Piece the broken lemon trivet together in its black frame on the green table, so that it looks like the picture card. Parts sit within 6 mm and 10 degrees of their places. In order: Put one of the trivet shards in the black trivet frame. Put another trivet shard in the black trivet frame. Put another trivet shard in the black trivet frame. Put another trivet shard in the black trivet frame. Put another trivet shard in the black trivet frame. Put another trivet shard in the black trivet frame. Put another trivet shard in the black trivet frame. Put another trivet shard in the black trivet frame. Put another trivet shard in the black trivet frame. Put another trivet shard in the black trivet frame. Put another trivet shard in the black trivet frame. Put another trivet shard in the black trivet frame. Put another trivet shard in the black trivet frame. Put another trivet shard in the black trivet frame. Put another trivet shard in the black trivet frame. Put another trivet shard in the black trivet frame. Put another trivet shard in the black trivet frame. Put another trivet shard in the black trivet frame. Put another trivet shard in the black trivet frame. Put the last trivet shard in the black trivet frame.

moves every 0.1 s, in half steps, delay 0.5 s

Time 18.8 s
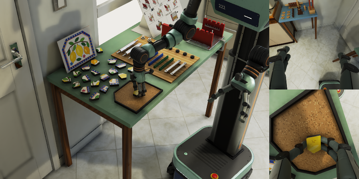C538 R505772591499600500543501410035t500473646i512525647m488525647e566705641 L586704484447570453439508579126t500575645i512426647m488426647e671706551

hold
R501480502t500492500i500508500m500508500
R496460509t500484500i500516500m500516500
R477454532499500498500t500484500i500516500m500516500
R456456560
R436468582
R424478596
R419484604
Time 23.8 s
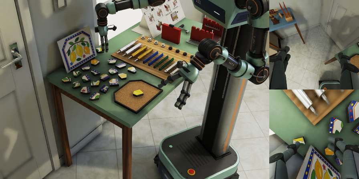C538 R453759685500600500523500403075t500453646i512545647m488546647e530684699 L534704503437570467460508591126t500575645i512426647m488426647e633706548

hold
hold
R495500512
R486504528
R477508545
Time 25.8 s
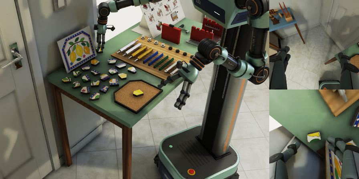C538 R445765699483598496523500403075t500453646i512545647m488546647e530681704 L534704503437570467460508591126t500575645i512426647m488426647e633706548

R496530498508480491500t500504500i500495500
R499528498506488494500t500504500i500495500m500495500
R502524499t500504500i500495500m500495500
R504516500t500504500i500495500m500495500
R503508498500500500500t500505500i500495500m500495500
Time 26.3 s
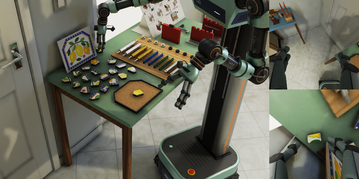C538 R445767699485599497528502404072t500455646i512544647m488544647e530681703 L534704503437570466460508591126t500575645i512426647m488426647e633706548

Rt500505500i500495500m500495500
Rt500505500i500495500m500495500
Rt500505500i500495500m500495500
Rt500505500i500495500m500495500
Rt500505500i500495500m500495500
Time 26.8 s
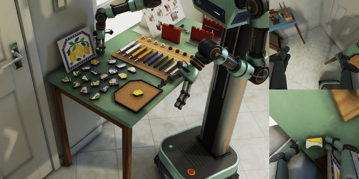C538 R444773699489599500535504407061t500460646i512538647m488538647e524684694 L534704503437570466460508591126t500575645i512426647m488426647e633706548

Rt500506500i500494500m500495500
R503498501t500506500i500494500m500494500
Rt500500499i500494500m500499500
Rt500503499i500498499m500498499
Rt500508498i500496499m500495499
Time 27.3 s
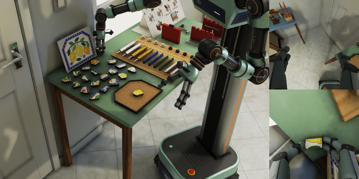C538 R445774699489599500536503407046t500468646i512532647m488530647e524684693 L534704503437570467460508591126t500575645i512426647m488426647e633706548

Rt500513497i500494498m500492498
Rt500514497i500492498m500490498
Ri500491498
Rt500512497
R501496502
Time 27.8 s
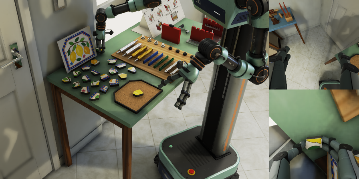C538 R445774699489599500535504407042t500469646i512528647m488529647e524684694 L534704503437570467460508591126t500575645i512426647m488426647e633706548

hold
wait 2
R502478499500500496500
R506458494500500488500
R523448476501494486500
R544450452501484486500
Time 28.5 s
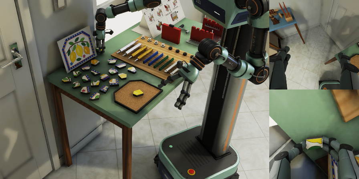C538 R444774699489599500536504407040t500471646i512528647m488529647e524684694 L534704503437570466460508591126t500575645i512426647m488426647e633706548

R565460433501456493500
R577474422501430497500
R589484413499422498500
R590488407499428498500
R593490404499432498500
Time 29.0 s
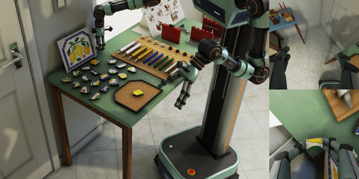C538 R445768699495600500536502407040t500471646i512528647m488529647e524683696 L534704503437570466460508591126t500575645i512426647m488426647e633706548

R590488407499432498500
R588488408499428498500
R588490411500426500500
R574492424500436500500
R558496440499454498500
